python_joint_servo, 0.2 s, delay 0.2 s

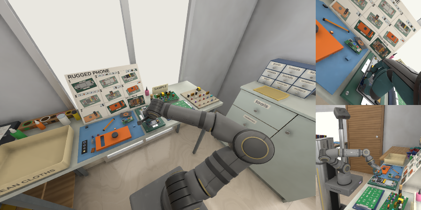R joints 103 52 123 130 -68 59 48, 414 -16 883, 0 0 -100, 100 -4 0, 0, tips 15 31 90, 15 47 91, 6 37 57. Torso joints 368. Base. Camera 15 119 1351, 69 -35 -63, -46 -89 0
arm.servo_j([1.793, 0.899, 2.146, 2.264, -1.179, 1.023, 0.835])
arm.gripper.move(0.000)
arm.move_thumb(0.015, 0.031, 0.090)
arm.move_index(0.015, 0.047, 0.091)
arm.move_middle(0.006, 0.037, 0.057)
torso.move(0.368)
base.move(0.000, 0.000, 0.000)

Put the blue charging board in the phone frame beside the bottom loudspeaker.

arm.servo_j([1.842, 0.988, 2.111, 2.263, -1.188, 1.022, 0.694])
arm.gripper.move(0.001)
arm.move_thumb(0.015, 0.033, 0.089)
arm.move_index(0.015, 0.045, 0.090)
